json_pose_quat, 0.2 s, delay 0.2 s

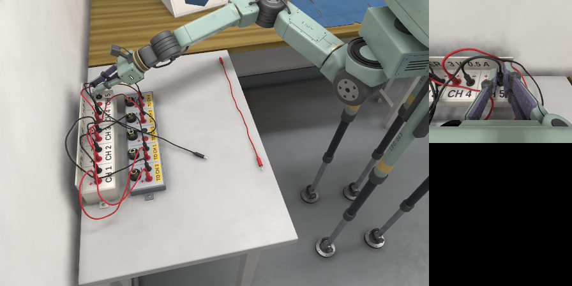R 991 -110 97, 88 7 -46, 8 -100 0, 10. Base. Camera 728 667 772, -7 -61 -79, -99 12 0
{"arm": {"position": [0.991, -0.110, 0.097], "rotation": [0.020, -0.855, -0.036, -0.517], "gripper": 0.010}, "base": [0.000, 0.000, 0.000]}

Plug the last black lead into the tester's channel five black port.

{"arm": {"position": [0.991, -0.110, 0.093], "rotation": [0.022, -0.856, -0.036, -0.515], "gripper": 0.006}, "base": [0.000, 0.000, 0.001]}
